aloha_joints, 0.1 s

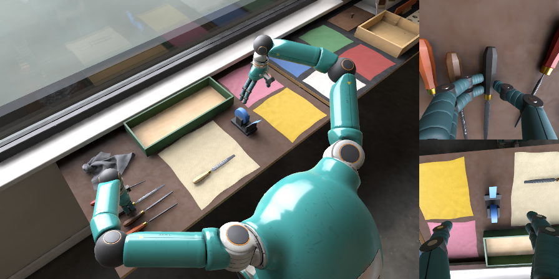R joints 132 77 -85 89 -70 99 131, 543 -274 250, 0 0 -100, 0 100 0, 126, tips 0 -75 146, 12 74 147, -12 74 147. L joints 108 86 -96 89 -78 69 24, 537 412 18, -1 -1 -100, 100 1 -1, 14, tips 0 15 143, 12 -17 145, -12 -16 145. Torso joints 369. Base. Camera -69 425 1119, 49 -35 -80, -61 -79 -2
[1.877, 1.503, -1.668, 1.545, -1.359, 1.206, 0.423, 0.11, 0.000, 0.015, 0.143, 0.012, -0.017, 0.145, -0.012, -0.016, 0.145, 2.310, 1.342, -1.483, 1.547, -1.226, 1.723, 2.293, 1.00, 0.000, -0.075, 0.146, 0.012, 0.074, 0.147, -0.012, 0.074, 0.147, 0.369, 0.000, 0.000, 0.000]

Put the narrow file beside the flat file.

[1.877, 1.503, -1.667, 1.545, -1.359, 1.207, 0.423, 0.00, 0.000, -0.003, 0.135, 0.012, -0.001, 0.140, -0.012, -0.001, 0.140, 2.310, 1.342, -1.483, 1.547, -1.226, 1.723, 2.293, 1.00, 0.000, -0.075, 0.146, 0.012, 0.074, 0.147, -0.012, 0.074, 0.147, 0.369, 0.000, 0.000, 0.000]
